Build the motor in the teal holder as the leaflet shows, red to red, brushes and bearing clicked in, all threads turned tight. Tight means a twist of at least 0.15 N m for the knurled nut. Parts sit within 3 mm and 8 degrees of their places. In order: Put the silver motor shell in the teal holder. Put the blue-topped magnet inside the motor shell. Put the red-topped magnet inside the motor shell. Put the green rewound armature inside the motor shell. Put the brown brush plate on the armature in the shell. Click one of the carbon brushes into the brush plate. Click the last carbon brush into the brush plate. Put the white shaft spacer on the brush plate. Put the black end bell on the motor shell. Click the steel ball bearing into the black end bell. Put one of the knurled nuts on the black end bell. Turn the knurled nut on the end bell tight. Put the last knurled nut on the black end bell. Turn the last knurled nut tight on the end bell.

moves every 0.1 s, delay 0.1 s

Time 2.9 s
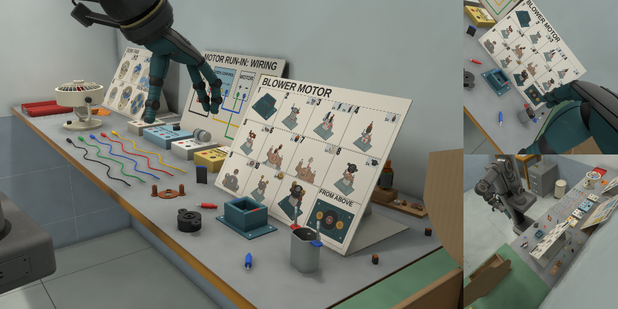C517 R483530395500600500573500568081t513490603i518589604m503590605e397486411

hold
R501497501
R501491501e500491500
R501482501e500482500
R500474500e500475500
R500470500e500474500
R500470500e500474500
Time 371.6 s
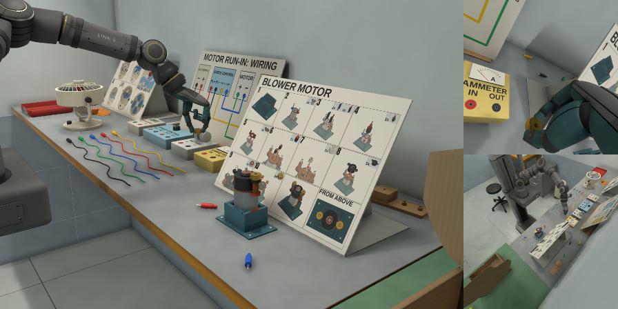C517 R477570526500600500600500496007t513526604i513554605m505538552e384502490

hold
hold
hold
R498496490500497500500
R495492479500493500500
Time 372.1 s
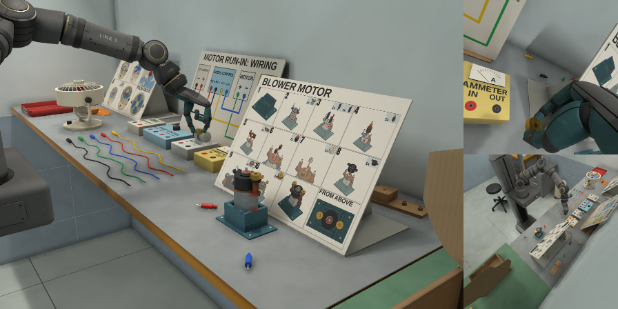C517 R477570527500600500600500496007t513526604i513554605m505538552e384502490

R493487464500488500500
R494486454500485500500
R499487448500483501500
R506490446499483501500
R515493445499482501500
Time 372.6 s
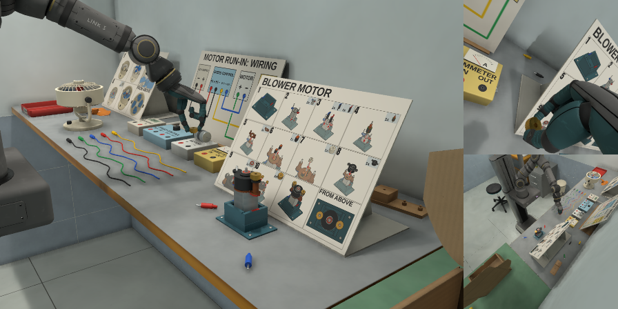C517 R475565510500600500599500515007t513526604i513554605m505538552e383486480

R522496446499482500500
R527496447499483500500
R529496447499484499500
R531495448500484499500
R531495447500484499500
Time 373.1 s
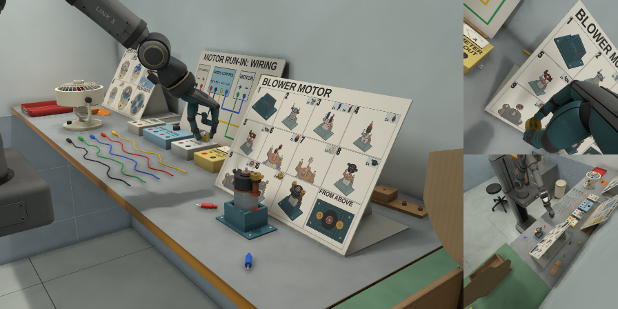C517 R485564487500600499592500540007t513526604i513554605m505538552e400471457

R530497450500485499500e527501465
R528499455500488499500e523504475
R525504461500492500500e521507484
R522506467e519507489
R518507474
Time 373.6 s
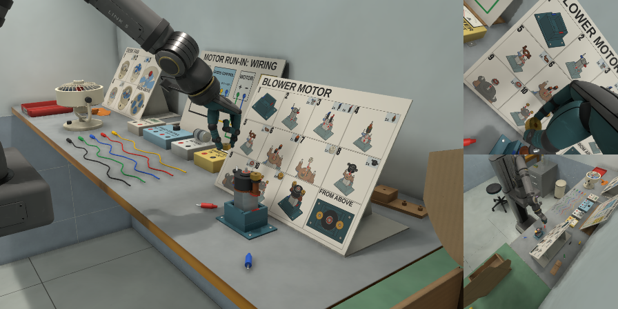C517 R497564467501600499583500556007t513526604i513554605m505538552e412471442

R513506481
R508503489
hold
R501500498
hold
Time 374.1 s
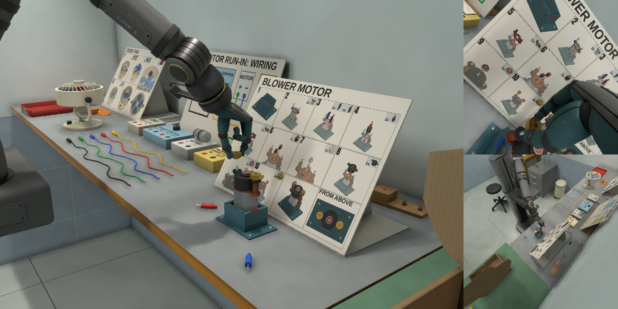C517 R501565461501600499583500556007t513526604i513554605m505538552e417473439

hold
hold
hold
R500500501
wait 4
R501502500
R501504499
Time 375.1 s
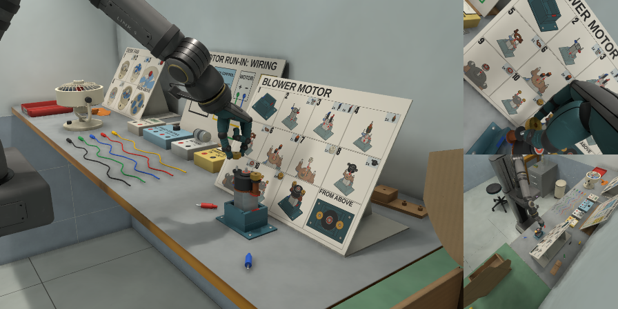C517 R501566461501600499583500556007t513526604i513554605m505538552e417473439

R501505499501500499500
R501505499
R501505498
R502505499
R501503499
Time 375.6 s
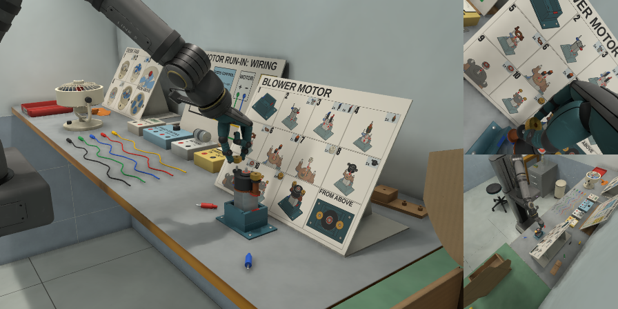C517 R502568460502600500583499556007t513526604i513554605m505538552e418474439

R501502500
R500502500
R500504500
R500506500
R500507500500499500500
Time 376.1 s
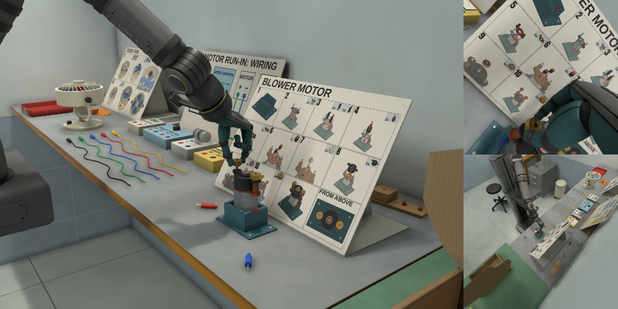C517 R502569460502600500583499556007t513526604i513554605m505538552e419475438

R500507500
R501506500
R501504500
R500500500
hold
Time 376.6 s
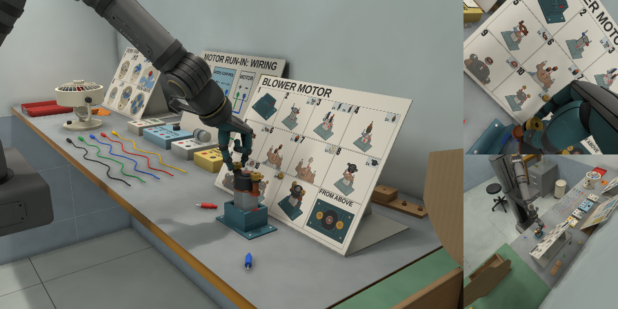C517 R502571460502600500582498557007t513525604i513553605m505538552e421475438

hold
R501500501t502509498
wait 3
Rt500507498m500500501
Rt500498500i500502500
Rt500495500i500505500m500500502
Rt497497500i504504500m500500502
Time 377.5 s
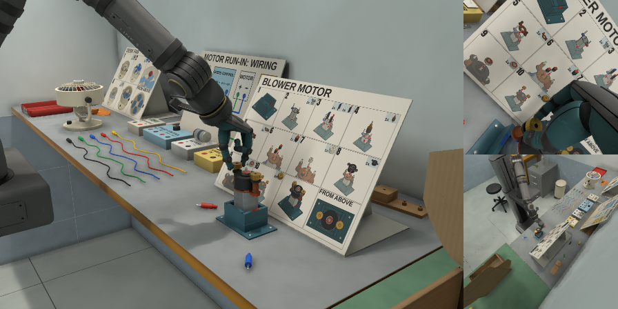C517 R502571460502600500582499557010t513523605i513554605m505538553e421475438

Rt492500500i509501500m500500502
Rt488504500i512496500m500500502
Rt489506500i510495500
Rt496507500i504494500m500500502
Rt503509500i498492499
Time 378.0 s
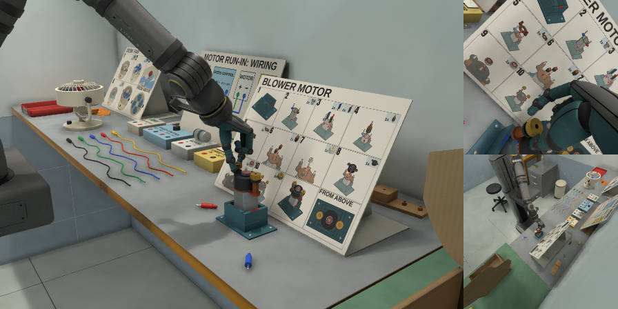C517 R502571460502600500582499557007t500525605i526553605m505538556e421475438

Rt507510499i494490498
Rt509508499
Rt508506499i496495498
Rt509506499
Rt509507498i496495497
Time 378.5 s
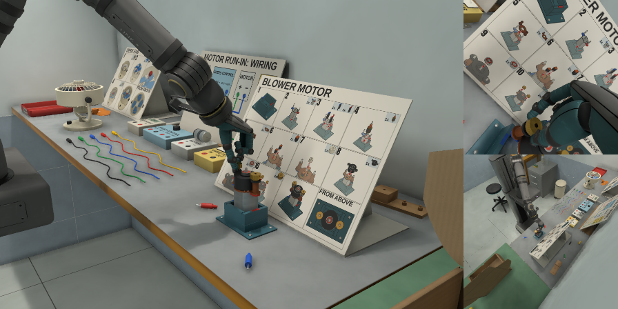C517 R502571460502600500582499557002t503528605i522548605m505538557e421475438

Rt510507498i496495497
Rt510508498i495495498
Rt510509498i495494498m500500501
Rt509510497i496493498
hold
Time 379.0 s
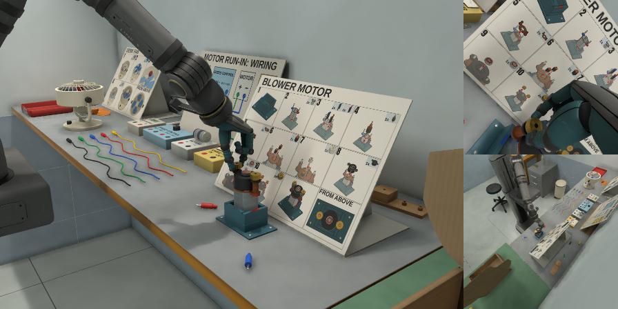C517 R502571460502600500582499557007t509525605i515552605m505538558e421475438

Rt504501499i498501500
Rt503498500i499504500
Rt503496500i499505500
Rt500497500i501504500
Rt493499500i506502500
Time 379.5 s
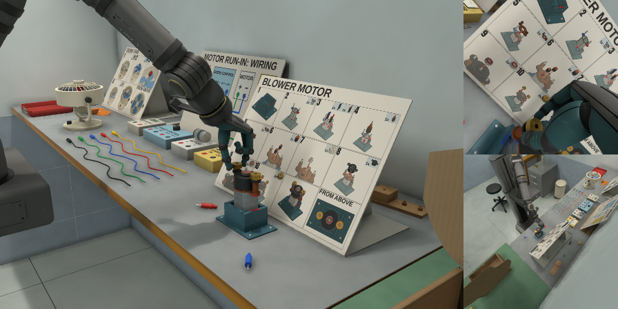C517 R502571461502600500582499557013t514522605i513556605m505538558e421475438

Rt488503500i511498500
Rt487506500i512494500
Rt492507499i507493499
Rt499508499i500492499
Rt506510499i496491498
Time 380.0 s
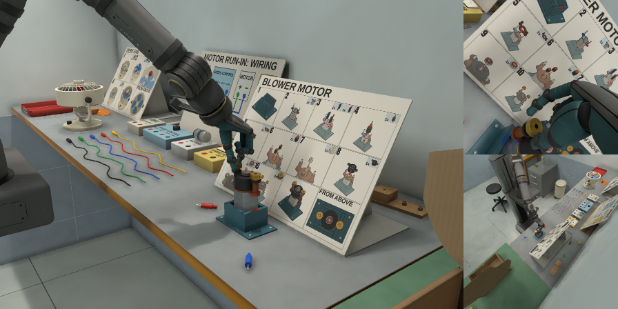C517 R502571460502600500582499557005t500526605i526551605m505538558e421475438

Rt508510499i494490498
Rt508507499i496494498
Rt508507499i496495498
Rt509507499
Rt509507498i496496497
